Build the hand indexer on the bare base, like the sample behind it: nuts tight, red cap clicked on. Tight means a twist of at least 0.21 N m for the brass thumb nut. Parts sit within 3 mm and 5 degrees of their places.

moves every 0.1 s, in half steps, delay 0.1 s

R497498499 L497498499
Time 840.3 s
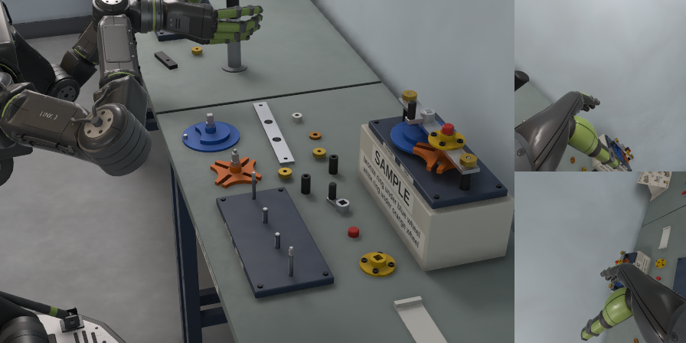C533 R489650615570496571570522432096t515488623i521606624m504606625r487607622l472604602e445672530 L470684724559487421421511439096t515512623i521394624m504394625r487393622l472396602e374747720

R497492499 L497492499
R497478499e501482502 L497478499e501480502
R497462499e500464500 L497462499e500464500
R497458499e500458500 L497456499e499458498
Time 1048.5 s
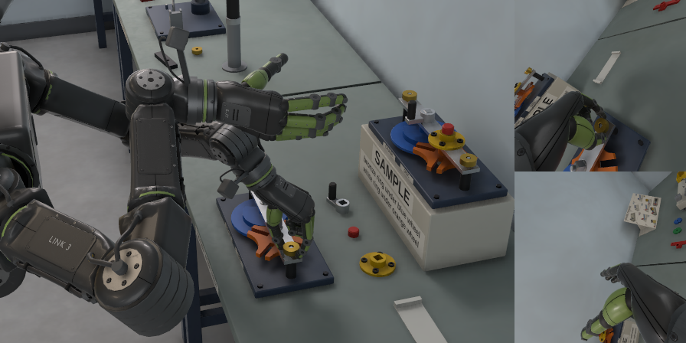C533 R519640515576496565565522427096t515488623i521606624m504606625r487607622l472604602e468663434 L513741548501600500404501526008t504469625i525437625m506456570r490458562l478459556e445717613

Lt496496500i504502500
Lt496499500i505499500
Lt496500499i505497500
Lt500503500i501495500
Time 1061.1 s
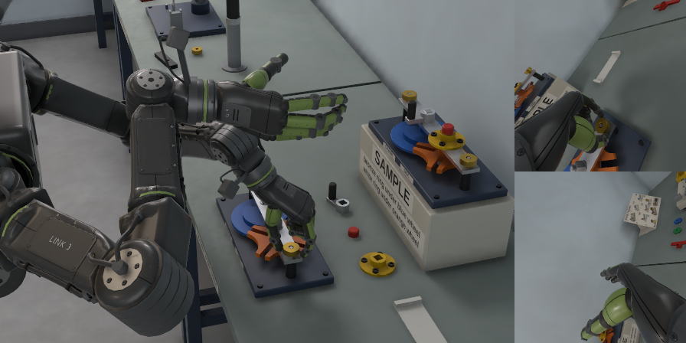C533 R519640515576496565565522427096t515488623i521606624m504606625r487607622l472604602e468663434 L513741548501600500404501526018t513475625i517428625m506456570r490458562l478459556e445717613

Lt501485497i502516497
Lt498486497i502514497
Lt497486497
Lt496486496i503514496
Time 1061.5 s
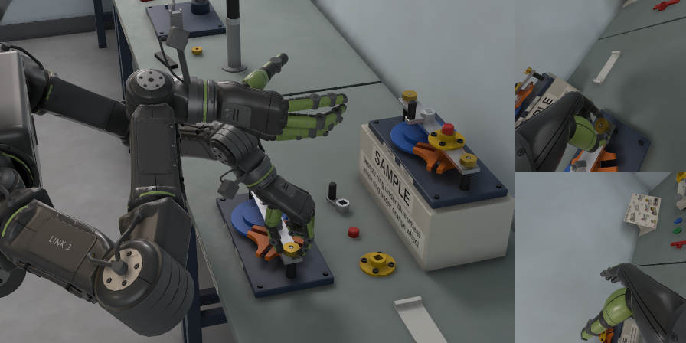C533 R519640514576496565565522427096t515488623i521606624m504606625r487607622l472604602e468663434 L513741548501600500404501526013t514472625i515433625m506456570r490458562l478459556e445717613

Lt496485497i505514496
Lt496484497i506515496
Lt497482497i505515496
Lt498481497i503516496
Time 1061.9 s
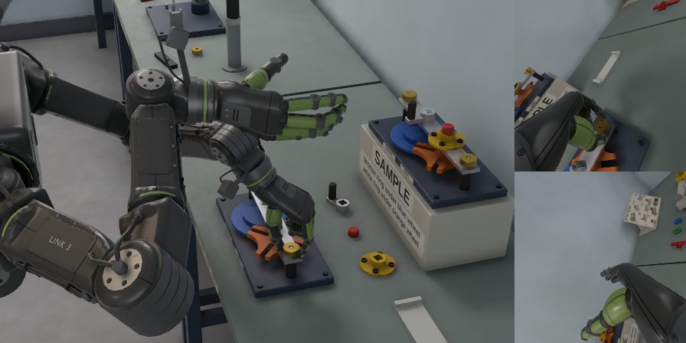C533 R519640515576496565565522427096t515488623i521606624m504606625r487607622l472604602e468663434 L513741548501600500404501526010t507471625i523435625m506456570r490458562l478459556e445717613

Lt500481497
Lt502482498i499515496
Lt496497500i503501500
Lt496500500i505498500
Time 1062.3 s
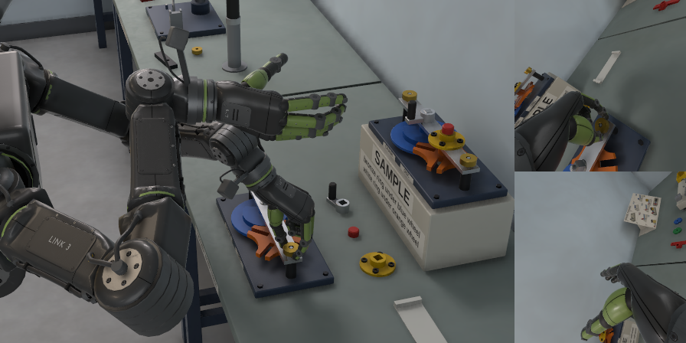C533 R519640515576496565565522427096t515488623i521606624m504606625r487607622l472604602e468663434 L513741548501600500403501526003t499467625i529440625m506456570r490458562l478459556e445717613

Lt497501499i504497500
L498500501t501504500i499494500
Lt509508500i492492500
Lt516509500i485491500
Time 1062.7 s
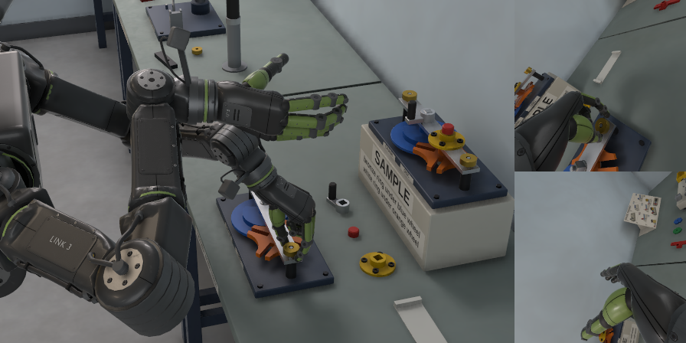C533 R519640515576496565565522427096t515488623i521606624m504606625r487607622l472604602e468663434 L514742548501600500403501526010t498470625i529434625m506456570r490458562l478459556e444717613

Lt517507500i485494500
Lt512500499i491501499
Lt505491499i497510499
Lt502485497i501515497
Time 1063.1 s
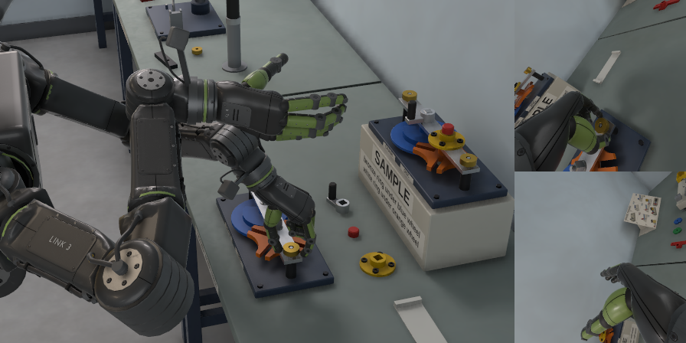C533 R519640515576496565565522427096t515488623i521606624m504606625r487607622l472604602e468663434 L513742548501600500404501526017t515475624i515430625m506456570r490458562l478459556e444717613

Lt498485497i502515497
hold
Lt497486497i503514497
Lt496485496i504514496
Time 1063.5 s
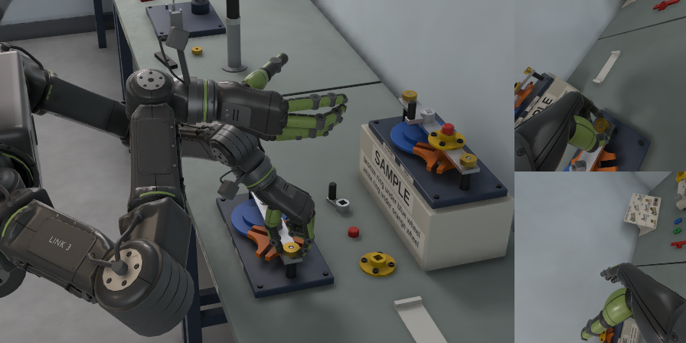C533 R519640514576496565565522427096t515488623i521606624m504606625r487607622l472604602e468663434 L513742548501600500404501526012t514472625i516433625m506456570r490458562l478459556e444717613

Lt496484497i505514496
Lt496483497i504515496
Lt497482497i503515496
Lt499481497i502515496
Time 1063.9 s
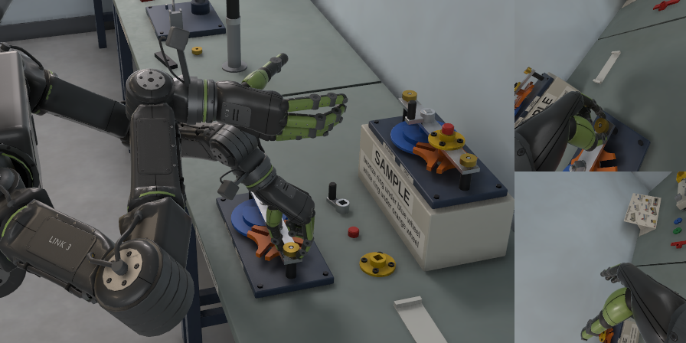C533 R519640515576496565565522427096t515488623i521606624m504606625r487607622l472604602e468663434 L513742548501600500404501526010t507471625i523435625m506456570r490458562l478459556e444717613

Lt501481497i501515496
Lt495495499i504503500
Lt495498499i505500500
Lt495500499i505498500
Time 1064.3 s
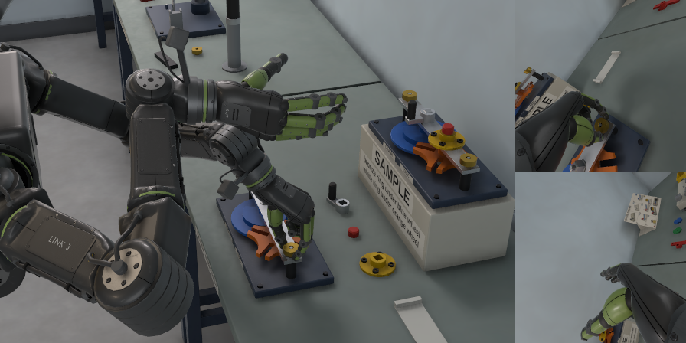C533 R519640515576496565565522427096t515488623i521606624m504606625r487607622l472604602e468663434 L513742548501600500403501526005t499468624i530439625m506456570r490458562l478459556e444717613

Lt498502500i501496500
Lt505506500i494492500
Lt514508500i487491500
Lt518507500i484493500
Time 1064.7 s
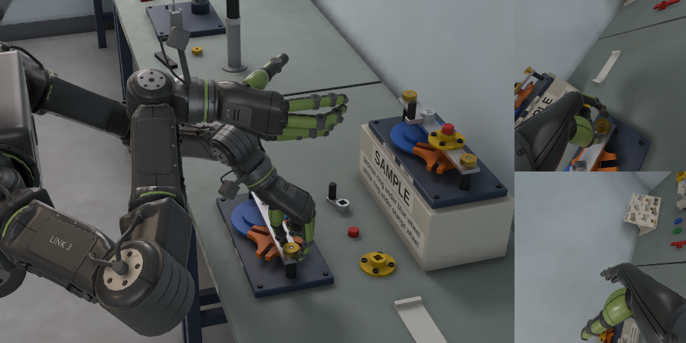C533 R519640515576496565565522427096t515488623i521606624m504606625r487607622l472604602e468663434 L514742548501600500404501526013t502472624i526432625m506456570r490458562l478459556e444717613

Lt514503500i488498500
Lt507495499i495506499
Lt502487498i500513498
Lt501484497i502516497
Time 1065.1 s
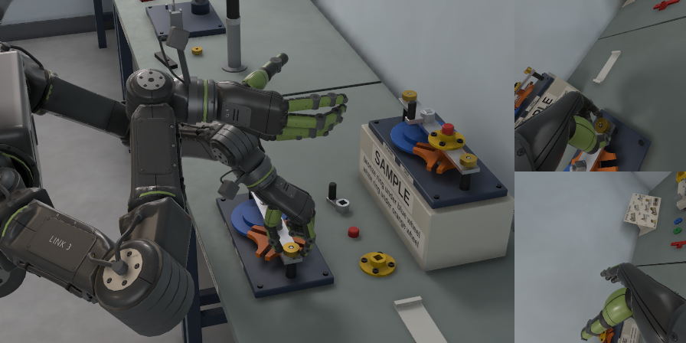C533 R519640515576496565565522427096t515488623i521606624m504606625r487607622l472604602e468663434 L513742548501600500404501526014t515473624i515432625m506456570r490458562l478459556e444717613

Lt498486497
Lt497486497i502514497
Lt497485496i504514496
Lt496484497i505514496
Lt496483497i505515496
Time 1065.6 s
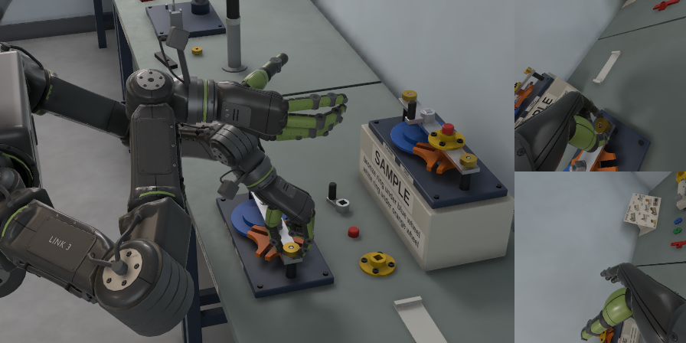C533 R519640515576496565565522427096t515488623i521606624m504606625r487607622l472604602e468663434 L513742548501600500404501526012t512472625i517434625m506456570r490458562l478459556e444717613

Lt497482497i504515496
Lt499481497i503515496
Lt501481497i502515496
Lt502481498i499515496
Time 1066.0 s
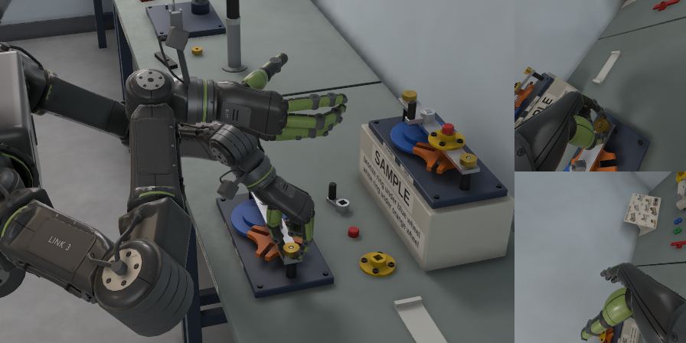C533 R519640514576496565565522427096t515488623i521606624m504606625r487607622l472604602e468663434 L513741548501600500404501526007t503469625i526438625m506456570r490458562l478459556e444717613

Lt496497499i504501500
Lt495500499i505497500
Lt497501499i504496500
Lt502505500i498493500
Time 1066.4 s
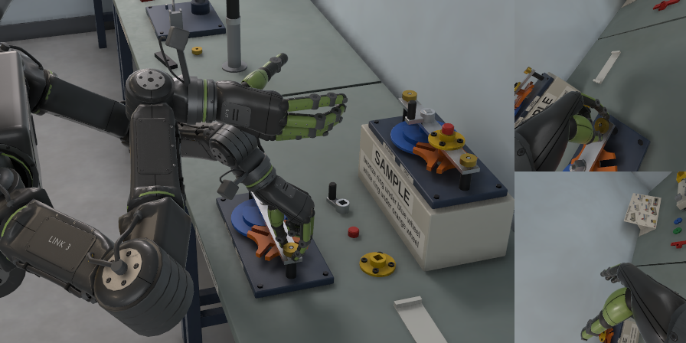C533 R519640515576496565565522427096t515488623i521606624m504606625r487607622l472604602e468663434 L513742548501600500403501526005t497467624i532439625m506456570r490458562l478459556e444717613

Lt511508500i490491500
Lt517508500i484492500
Lt516505500i486496500
Lt510498500i492503500
